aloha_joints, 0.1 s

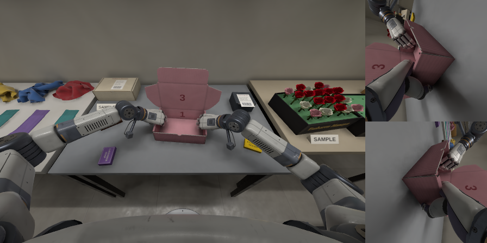R joints 33 43 -47 111 52 -53 -47, 546 -123 24, 56 -7 -82, 9 100 -2, 4, tips 17 44 122, 22 63 123, 5 63 126, -12 64 121, -27 66 110. L joints 60 48 -77 99 83 -39 -64, 572 127 20, 51 -4 -86, 11 99 1, 3, tips 16 -33 124, 22 -51 125, 4 -51 124, -12 -52 120, -27 -50 108. Torso joints 635. Base. Head 0 50. Camera 123 1 563, 65 0 -76, 0 -100 0
[1.052, 0.846, -1.350, 1.731, 1.449, -0.676, -1.119, 0.03, 0.016, -0.033, 0.124, 0.022, -0.051, 0.125, 0.004, -0.051, 0.124, -0.012, -0.052, 0.120, -0.027, -0.050, 0.108, 0.579, 0.746, -0.815, 1.942, 0.901, -0.927, -0.825, 0.04, 0.017, 0.044, 0.122, 0.022, 0.063, 0.123, 0.005, 0.063, 0.126, -0.012, 0.064, 0.121, -0.027, 0.066, 0.110, 0.635, 0.000, 0.000, 0.000, 0.001, 0.869]

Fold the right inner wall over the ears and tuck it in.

[1.049, 0.837, -1.355, 1.718, 1.451, -0.679, -1.124, 0.00, 0.019, -0.072, 0.104, 0.019, -0.036, 0.117, 0.005, -0.040, 0.118, -0.012, -0.049, 0.119, -0.026, -0.049, 0.108, 0.513, 0.760, -0.828, 1.931, 0.836, -0.812, -0.885, 0.05, 0.017, 0.042, 0.122, 0.022, 0.065, 0.123, 0.005, 0.065, 0.126, -0.012, 0.066, 0.121, -0.027, 0.068, 0.110, 0.633, 0.000, 0.000, 0.000, -0.002, 0.869]
